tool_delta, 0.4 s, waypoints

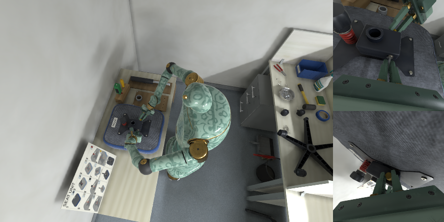R -159 1416 669, -58 60 -55, 77 62 -13, 17. L -182 1419 545, 12 70 70, 98 1 -17, 7. Base. Camera 1517, 4 88 47, 100 -4 0

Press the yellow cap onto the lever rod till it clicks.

R492500511500497501483 L507500511500503500493 B500500500
